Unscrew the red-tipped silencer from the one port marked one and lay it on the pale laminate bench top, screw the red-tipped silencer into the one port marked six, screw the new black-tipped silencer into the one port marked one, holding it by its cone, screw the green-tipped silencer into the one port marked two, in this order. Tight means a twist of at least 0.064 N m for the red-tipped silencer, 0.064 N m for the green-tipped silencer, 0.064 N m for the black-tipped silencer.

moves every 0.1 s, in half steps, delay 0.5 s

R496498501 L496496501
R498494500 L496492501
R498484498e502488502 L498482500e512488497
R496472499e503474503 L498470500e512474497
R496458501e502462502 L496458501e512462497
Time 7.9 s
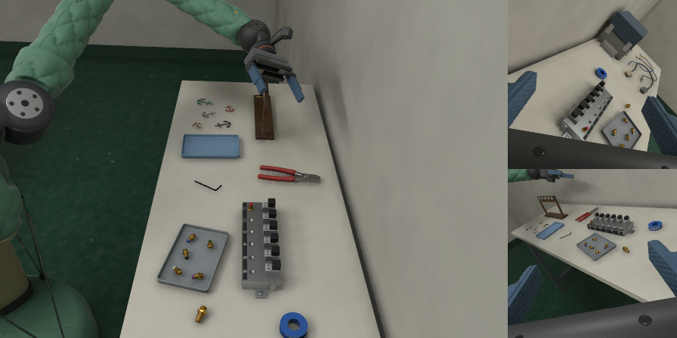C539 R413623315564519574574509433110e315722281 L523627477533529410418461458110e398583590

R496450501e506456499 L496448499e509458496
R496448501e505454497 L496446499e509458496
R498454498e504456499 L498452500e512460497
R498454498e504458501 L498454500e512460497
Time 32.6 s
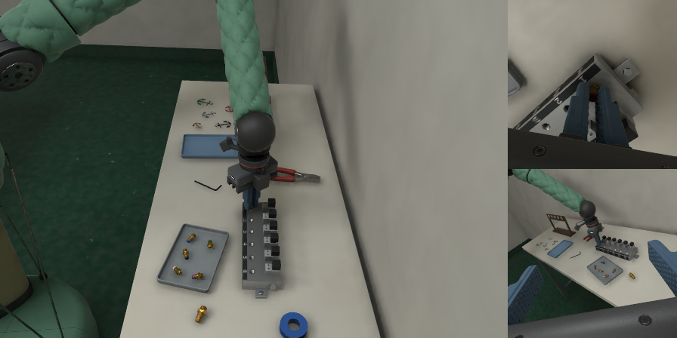C539 R413586315564519574574509433110e315684281 L506683439500600500582500558009e472550534

L496496501500390500500e503462440
L496496501500388500500
L496496501500388500500e500460426
L496496501500390500500
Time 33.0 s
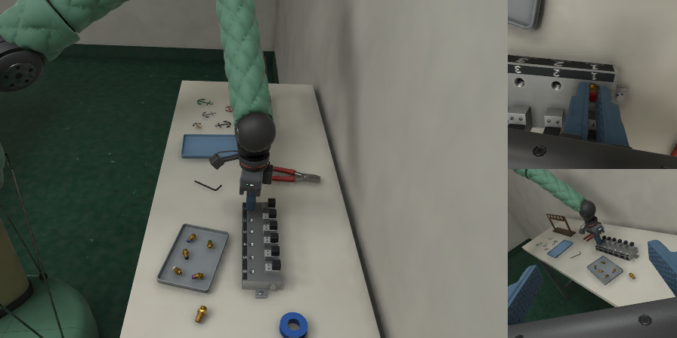C539 R413586315564519574574509433110e315684280 L506683439500600500500500600009e472542526

L496496501500392500500
L496496501502398500500e498464413
L498496500502436500500
hold
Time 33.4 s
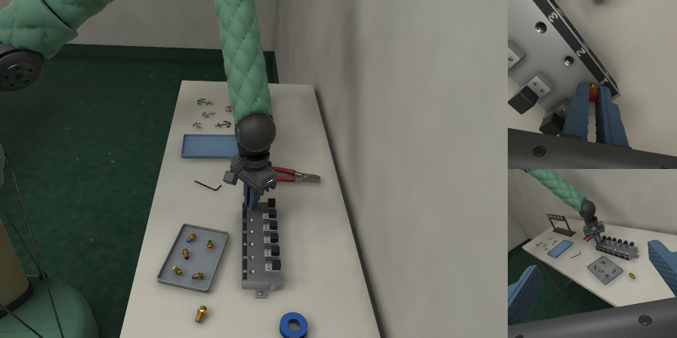C539 R413586315564519574574509433110e315684281 L506683439500600500434500575009e470533516

L498496500500498500500
hold
L498496500500500500510
L498496500500500500507
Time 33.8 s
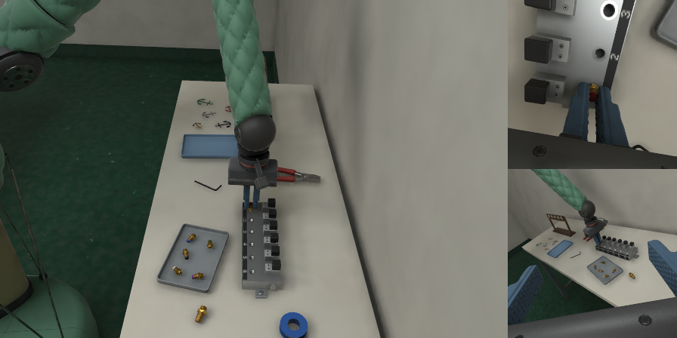C539 R413586315564519574574509433110e315684280 L506683439500600499400500493009e468523500

hold
hold
L496496501500502498500
L496496501500514498500
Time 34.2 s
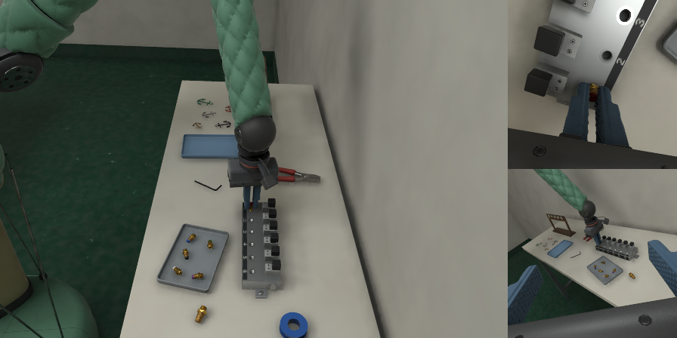C539 R413586315564519574574509433110e315684280 L506683439500600500401500483009e468521497

L496496499500530500500
L498496500500552500500
L498496500500572500500e519540543
L498498500500592500500
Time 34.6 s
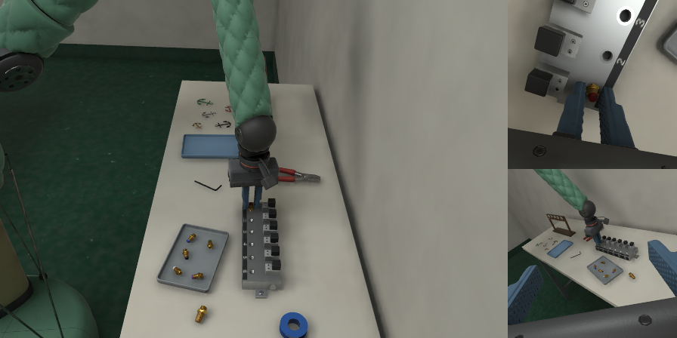C539 R413586315564519574574509433110e315684280 L506683439500600500401500483016e468521498

L498496500500606500500e519556559
L496496501500610498500
L496496499500612498500
L498496500502614500500e518556545
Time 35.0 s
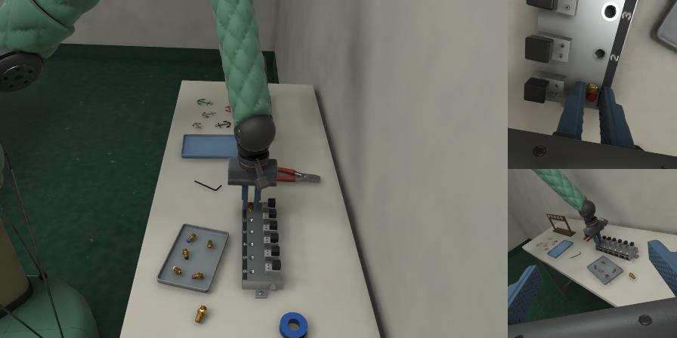C539 R413586315564519574574509433110e315684280 L506683439500600500400500506016e468524503

L498496500502612500500
L498498500500610500500e515548530
L498498500500612500500
L498496500500612500500e511542522
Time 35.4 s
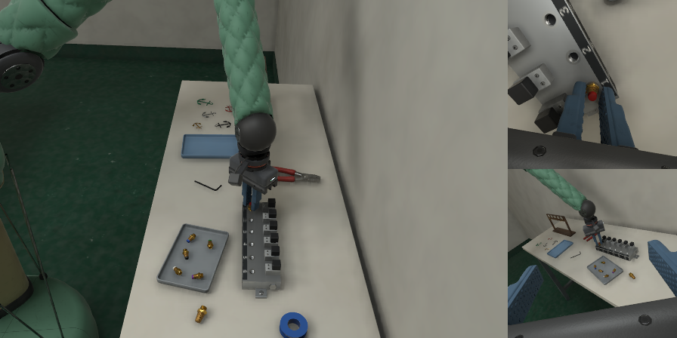C539 R413586315564519574574509433110e315684280 L506683439500600499432501573016e470533517

L496496501500608500500
L496496501500608498500
L496496501500606498500e510532510
L498496500502604500500
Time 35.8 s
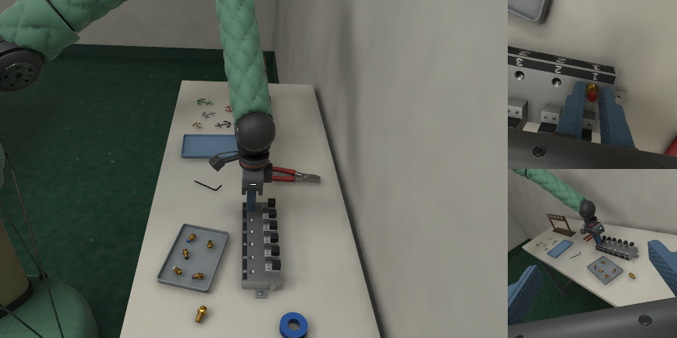C539 R413586315564519574574509433110e315684281 L506683439500600500511500599016e471544529

L498496498502606500500
L498498500500608500500e510530506
L498496502500608500500
L498494500500606498500
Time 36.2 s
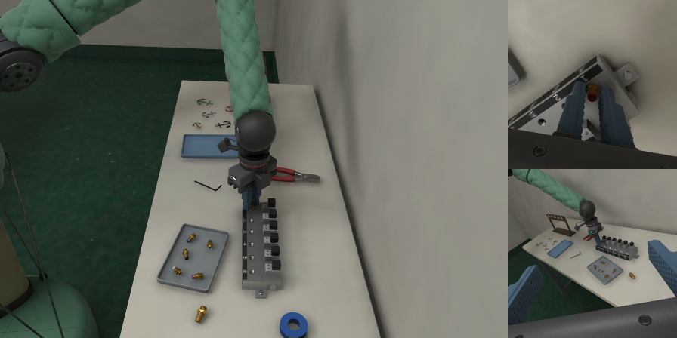C539 R413586315564519574574509433110e315684280 L506683439500600499582500557016e472553536

L496496501500608498500e508520500
L496498501500606500500
L496496501500606500500
L498496500500606500500
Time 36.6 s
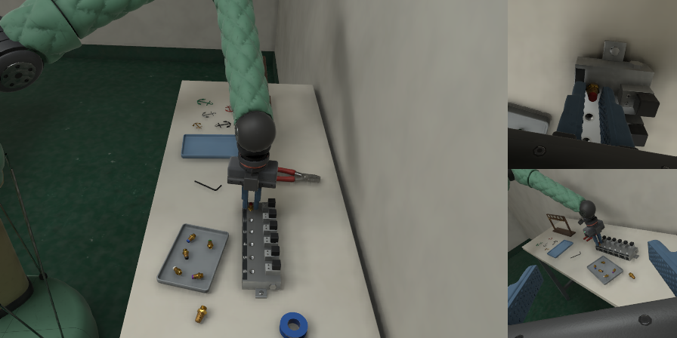C539 R413586315564519574574509433110e315684281 L506683439500600500598500480016e472558540

L498496500500608498500e507512494
L497496503500606498500
L497496503502606500500
L498496500502596500500
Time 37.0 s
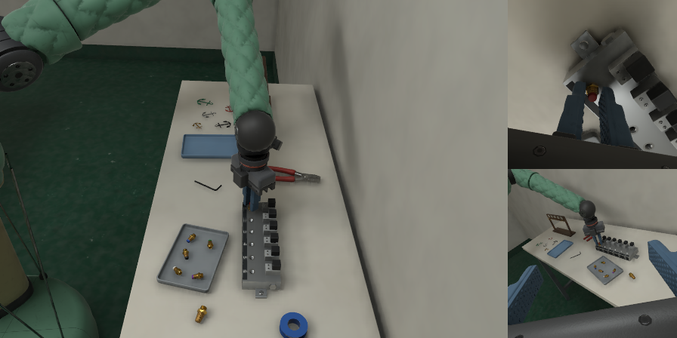C539 R413586315564519574574509433110e315684281 L506683439500600500552500415016e472563543

L498496500500552500500
hold
L497496503500502500500
hold
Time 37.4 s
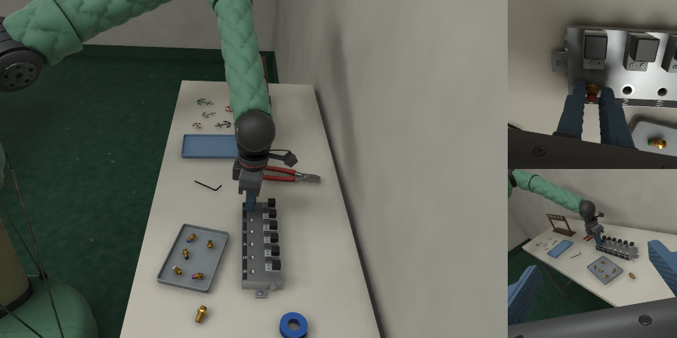C539 R413586315564519574574509433110e315684280 L506683439500600500475500403016e472567546

hold
hold
L498496500500500498484
L498496500500498498500
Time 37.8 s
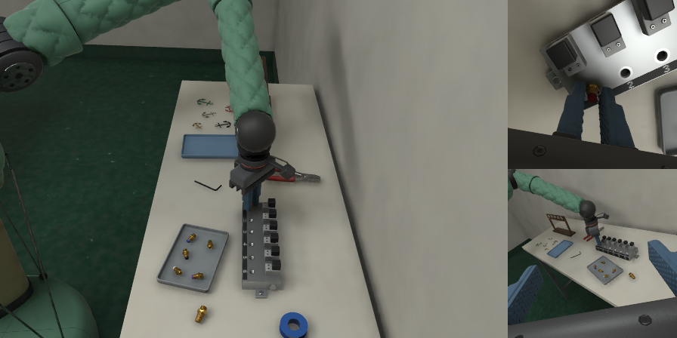C539 R413586315564519574574509433110e315684280 L506683439500600500436500423016e472569546

L496496501500486500500
L496496501498470500500
L496496501498448500500e507488484
L496496501500430500500
L496496501500412500500
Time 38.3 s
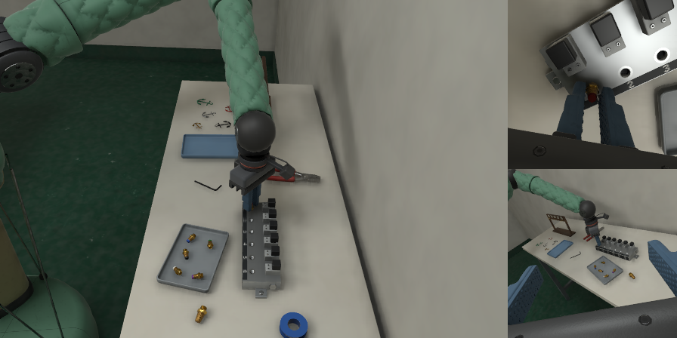C539 R413586315564519574574509433110e315684280 L506683439500600500435500424016e472569546

L496496501500396500500
L496496501500390502500e509480476
L496496501498390502500
L496496501498390500500
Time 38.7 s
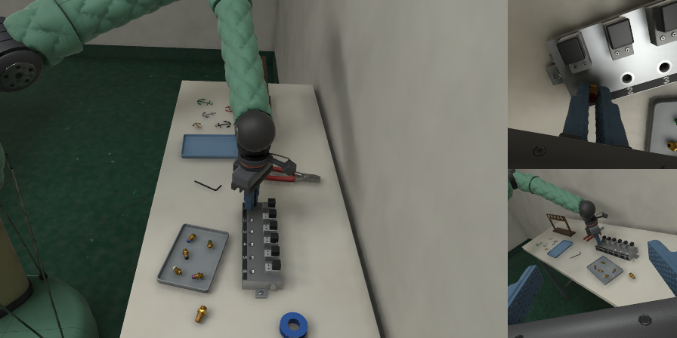C539 R413586315564519574574509433110e315684280 L507683439500600499455500411008e472568546

L496496501500390500500e509478474
L496496501500392500500
L496496499500390500500e508476472
L496494501500390500500
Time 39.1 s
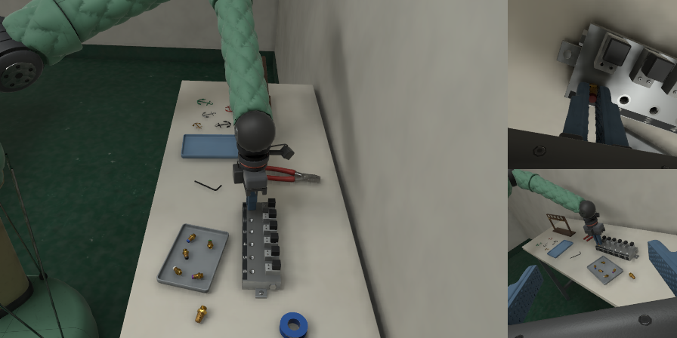C539 R413586315564519574574509433110e315684280 L507683439500600500527500404008e472565544

L498494500500392500500e508476470
L498494498498390500500
L498494498498388500500e507474466
L498494500498388500500
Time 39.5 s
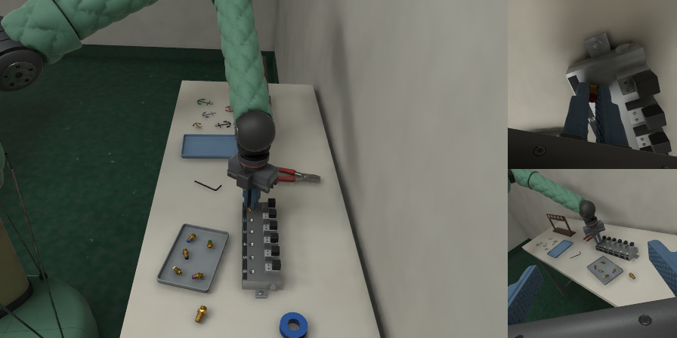C539 R413586315564519574574509433110e315684280 L506683439501600500590499456008e472560541

L498494500500390500500
L498494500500390500500e507470458
L498494500500390500500
L498494500500392500500e505468456
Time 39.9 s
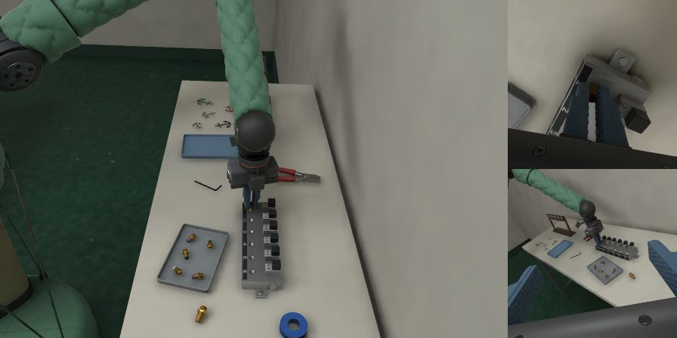C539 R413586315564519574574509433110e315684280 L506683439500600500593500537008e472554537

L498494500500390500500
L498494500500390500500e504462444
L498494500500390500500
L498494500500388500500
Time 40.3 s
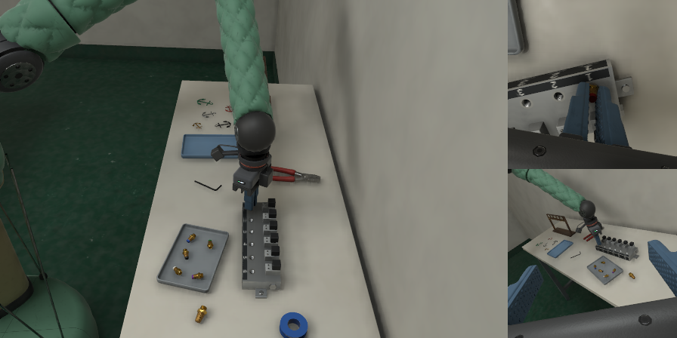C539 R413586315564519574574509433110e315684280 L506683439500600500534500594008e472547531

L498494500502390500500e499456429
L498494500502390500500
L498494500502400498500
L498494502500438498500
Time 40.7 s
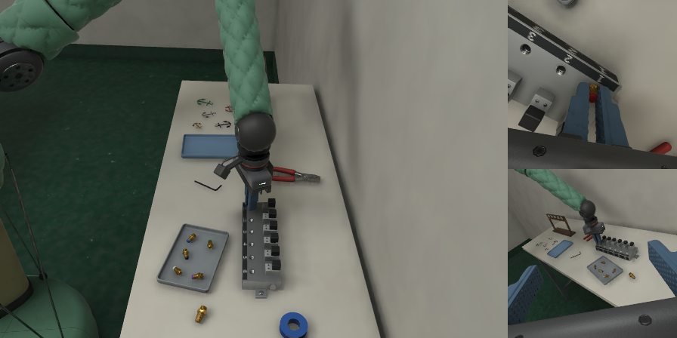C539 R413586315564519574574509433110e315684280 L506683439500600499454500589008e471538523

L498494502500478500500
hold
hold
L496496501500500500500
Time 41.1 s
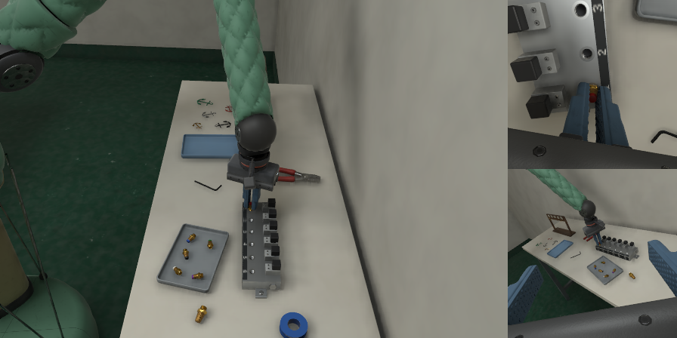C539 R413586315564519574574509433110e315684280 L506683439500600500403500523008e469528509

hold
hold
hold
L496496501500500500510
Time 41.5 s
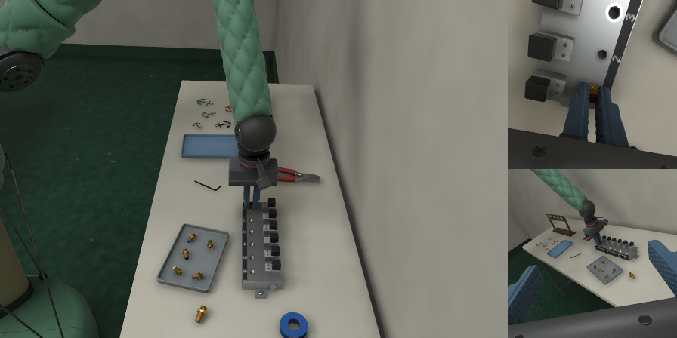C539 R413586315564519574574509433110e315684280 L506683439500600499400500496008e468525504

L496496501500500500507
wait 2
L498496500
L498496500502512500500
L498496500502528498500
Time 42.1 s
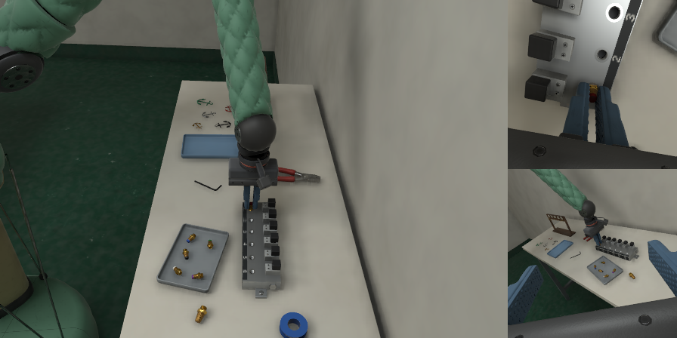C539 R413586315564519574574509433110e315684280 L506683439500600499400500495008e468525504

L498496500500548498500
L498496500500566500500
L498496500500586500500e518550547
L498496500500602500500
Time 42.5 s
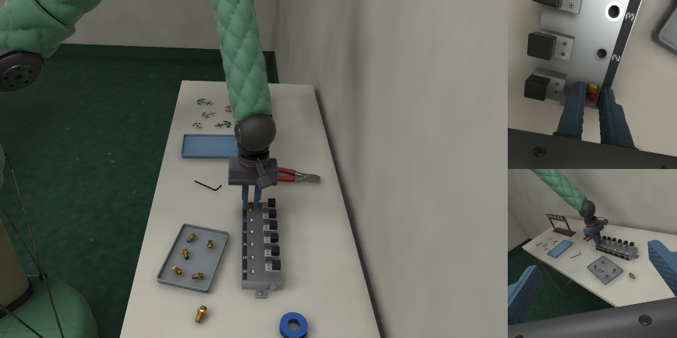C539 R413586315564519574574509433110e315684280 L506683439500600499400500497015e468525505

L496496499500610500500e516556548
L496496501500610500500
L498496500500612498500e514550536
L498498500500612498500
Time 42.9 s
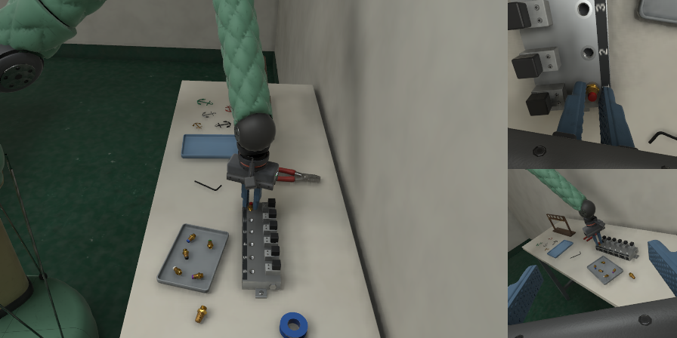C539 R413586315564519574574509433110e315684280 L506682439500600500407500538015e469529512

L498496500502610500500
L498496500502612500500e512544520
L498496500500610498500
L496496499500610500500e511536514
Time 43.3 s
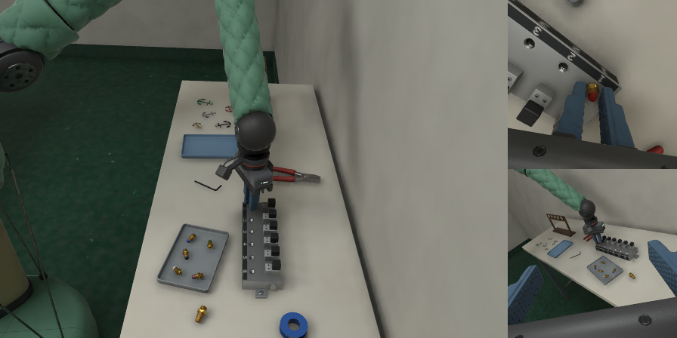C539 R413586315564519574574509433110e315684280 L506682439500600499455500590015e471539524

L496496501502610500500
L498496500500610498500e510530508
L496498501500612500500
L498496500500610500500
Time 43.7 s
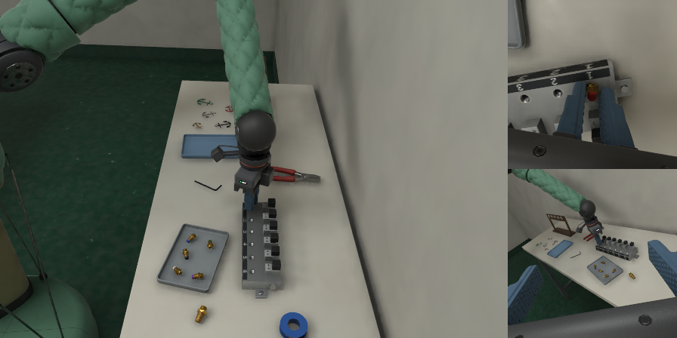C539 R413586315564519574574509433110e315684280 L507682439500600500548500588015e472549533

L498496502500608500500e509526502
L498496502500608498500
L496496501500608498500
L496496501502606498500e509518496
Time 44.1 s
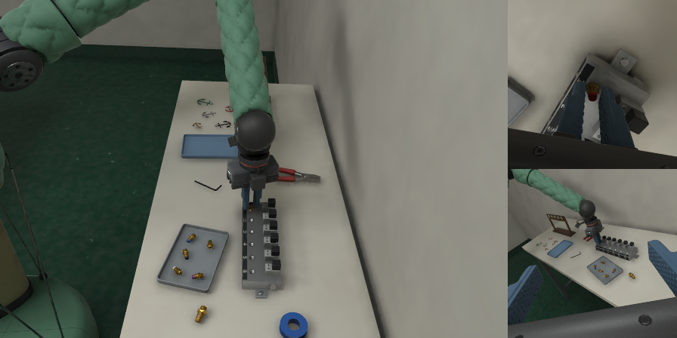C539 R413586315564519574574509433110e315684280 L506682439500600499598500522015e472556538

L496496501502606498500
L496496501500604500500
L498496500500606500500e509514494
L498496502500606500500
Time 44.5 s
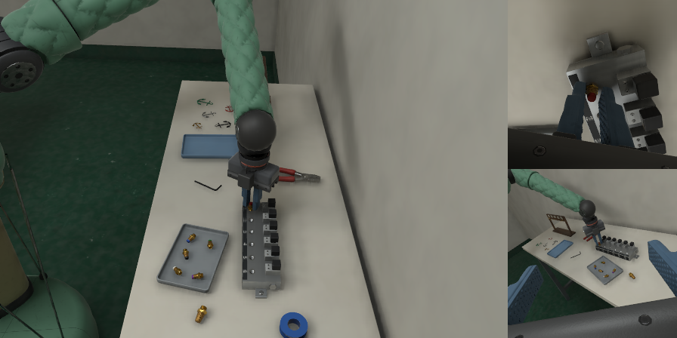C539 R413586315564519574574509433110e315684280 L506683439500600499582500443015e472561542

L496496501500606500500
L496496501500604498500
L498496500500590498500e508504490
L498496502500546500500
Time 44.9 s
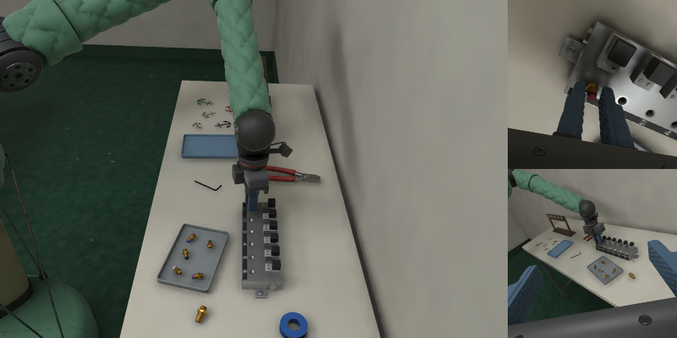C539 R413586315564519574574509433110e315684280 L506682439500600500516500401015e472566545

hold
hold
hold
hold
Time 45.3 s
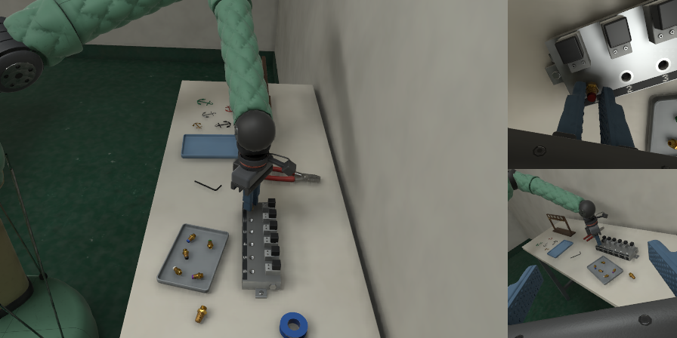C539 R413586315564519574574509433110e315684280 L506683439500600500441500419015e472570547

hold
L496494501
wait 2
L497496503
hold
L498496502500502500484
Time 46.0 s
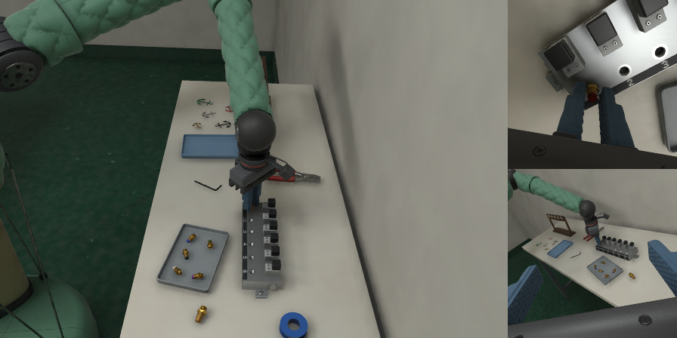C539 R413586315564519574574509433110e315684280 L506683439500600500432500427015e472570547

hold
L496498501502494500500
L497498503502480498500
L496498501500464498500
L497498503500444500500
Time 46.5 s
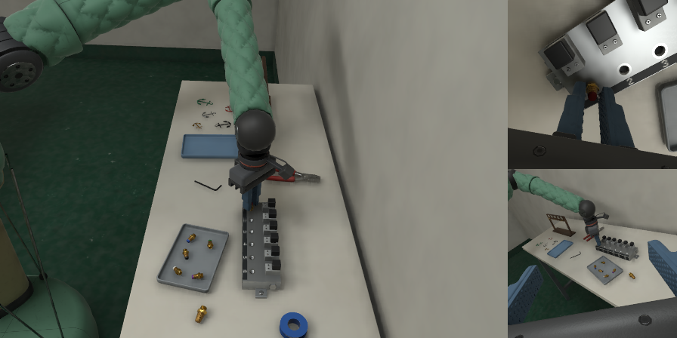C539 R413586315564519574574509433110e315684280 L506682439500600500431500427015e472570547

L497498503500424500500
L497498503500404500500e509482476
L497498503500392500500
L496498501500390500500
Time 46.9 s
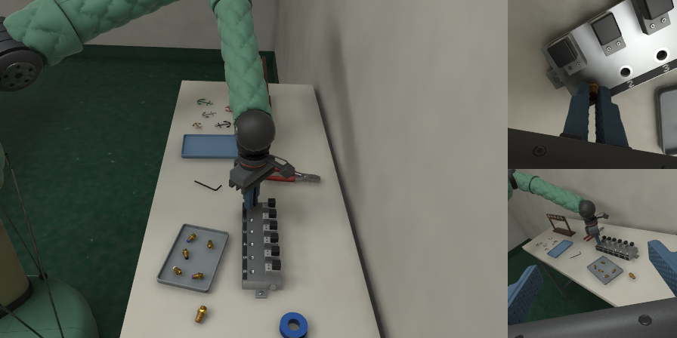C539 R413586315564519574574509433110e315684280 L506682439501600500439501421008e472569547

L497498503500390500500e509482476
L497498503500388500500
L497498503500390500500e509480474
L497498503500390500500
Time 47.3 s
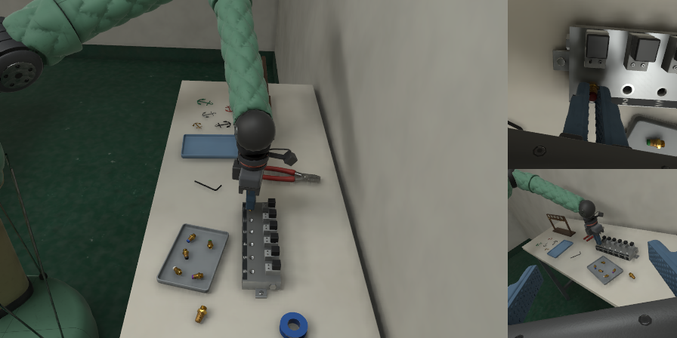C539 R413586315564519574574509433110e315684280 L506682439500600500497500400008e472567546

L497498503500388500500e508478472
L497498503500388500500
L497498503500390500500e509478467
L497498503500390500500
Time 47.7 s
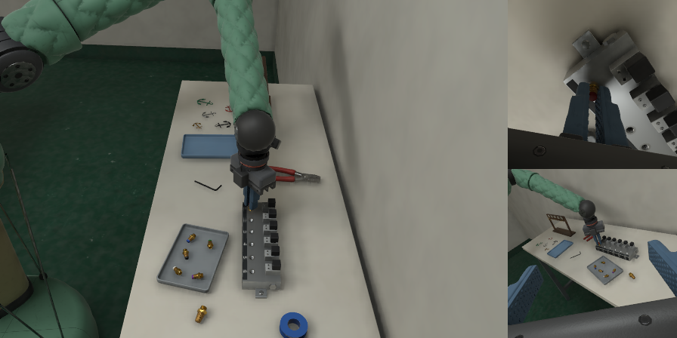C539 R413586315564519574574509433110e315684280 L506682439500600500564500423008e472563543

L497498503500388500500e508472463
L497498503500392500500
L497498503500392500500e508472461
L497498503500390502500
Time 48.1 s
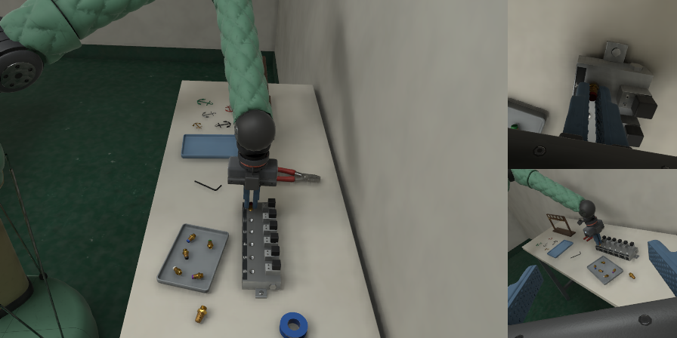C539 R413586315564519574574509433110e315684280 L506682439500600500600500507008e472559541

L497498503500392502500e507470458
L497498503500388500500
L496498501502388500500
L497498503502390500500e507464445
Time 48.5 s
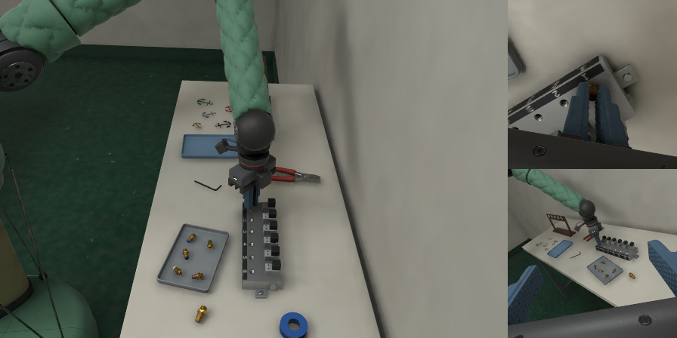C539 R413586315564519574574509433110e315684280 L506682439501600500561500579008e472552536

L497498503500392500500e504462442
L496498501500392500500
L497498503500390500500e503462430
L497498503500392500500
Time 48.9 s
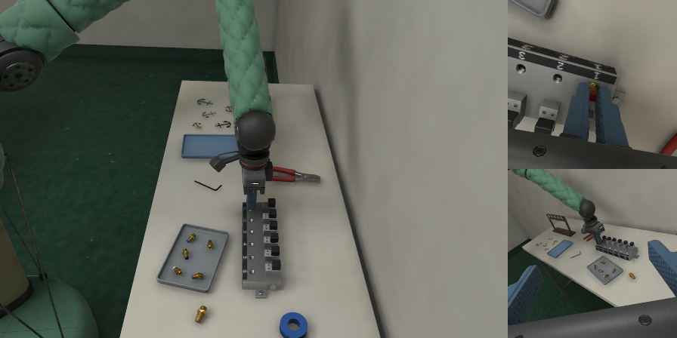C539 R413586315564519574574509433110e315684280 L506682439500600499493501600008e471544529

L496498501502408500500
L496498501502450500500
hold
L497498503500498500500
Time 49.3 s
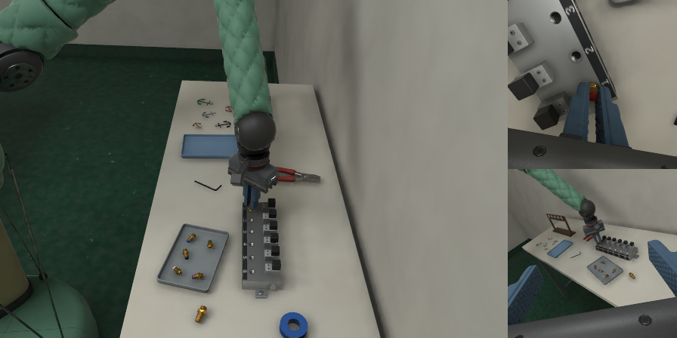C539 R413586315564519574574509433110e315684280 L506682439500600500415500552008e470535520

hold
hold
L496496501500500500500
hold
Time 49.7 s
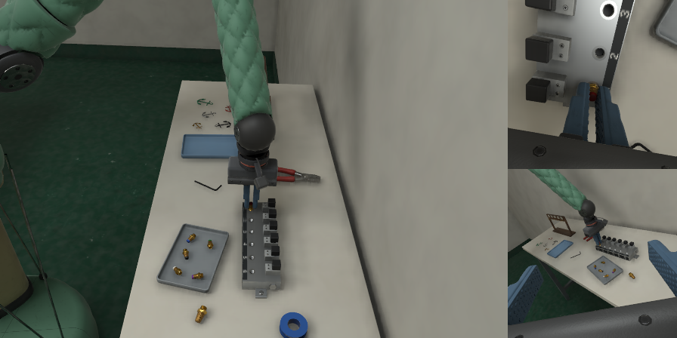C539 R413586314564519574574509433110e315684280 L506682439501600500400501502008e469527509

hold
hold
L496496501500500500500
hold
hold
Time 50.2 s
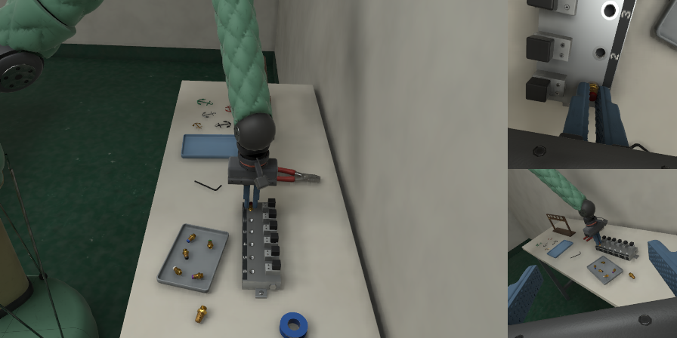C539 R413586315564519574574509433110e315684280 L506682439501600500400501501008e469527509

hold
L496496501500500500510
L496496501500500500507
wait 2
L498496498500504500500
L498498500502516500500
L498498500502532500500
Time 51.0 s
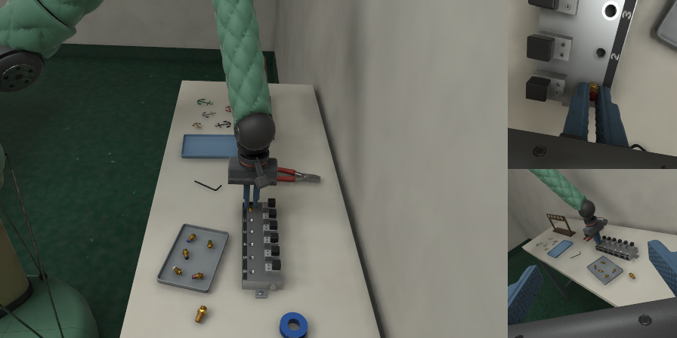C539 R413586315564519574574509433110e315684280 L506682439501600499400501500016e469527509

L498496500500552500500
L498496502500572500500
L498496500500592500500e517548541
L498496500500608500500
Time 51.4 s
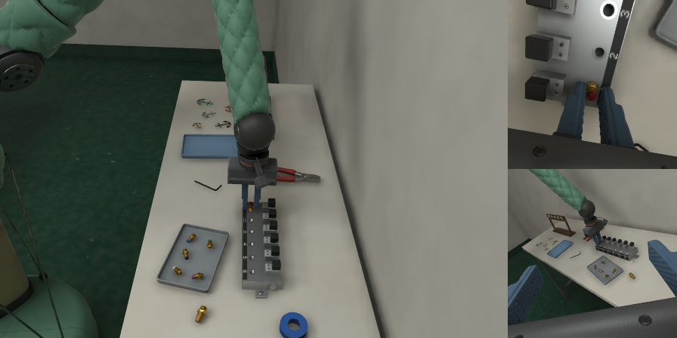C539 R413586315564519574574509433110e315684280 L506682439500600500400500503015e469527509

L498496500500612500500e515554540
L498498498500614500500
L498496498500612500500e514548528
L496496501500610500500
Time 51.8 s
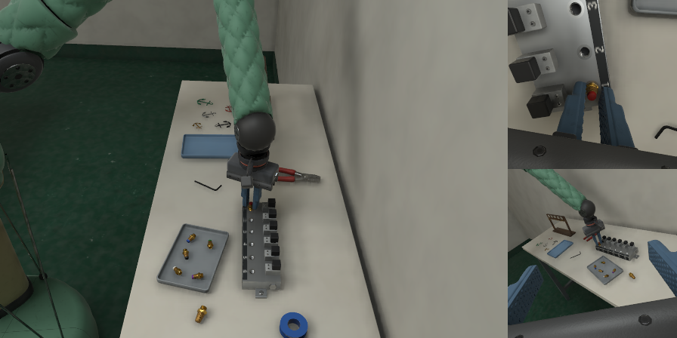C539 R413586315564519574574509433110e315684280 L506682439500600500412500547015e470533516

L497496503500608498500e511540520
L498496500500610498500
L498496498502610500500
L496498501502610500500e512534508
